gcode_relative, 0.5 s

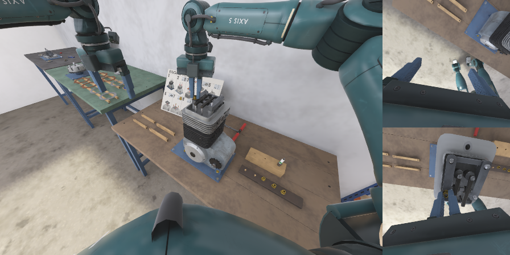R 522 -78 358, 0 0 -100, -39 -92 0, 11. L 524 183 386, 0 0 -100, -46 -89 0, 110. Base. Head -7 43. Camera 111 -11 582, 73 -9 -68, -13 -99 0

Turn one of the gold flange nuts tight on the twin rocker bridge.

T1 G91 G1 X0.0 Y-1.5 Z-0.3 A-0.2 B-0.2 C-62.4 S26.2
